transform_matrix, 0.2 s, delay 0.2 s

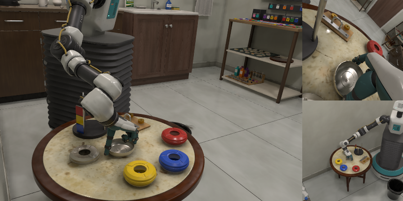R 440 -522 526, 0 1 -100, 41 91 1, 96, tips 15 -12 123, 24 106 124, 6 106 125, -10 40 66, -21 39 60. Base. Camera 791 -1237 1030, -30 87 -38, 93 35 6
matrix: -0.914 0.406 0.005 0.440 0.406 0.914 0.014 -0.522 0.001 0.014 -1.000 0.526; gripper: 0.096; thumb: 0.015 -0.012 0.123; index: 0.024 0.106 0.124; middle: 0.006 0.106 0.125; ring: -0.010 0.040 0.066; little: -0.021 0.039 0.060
base: 0.000 0.000 0.000

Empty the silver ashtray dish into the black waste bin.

matrix: -0.913 0.407 0.004 0.440 0.407 0.913 0.013 -0.522 0.001 0.014 -1.000 0.526; gripper: 0.080; thumb: 0.015 -0.001 0.126; index: 0.023 0.097 0.126; middle: 0.006 0.097 0.125; ring: -0.010 0.041 0.066; little: -0.021 0.039 0.059
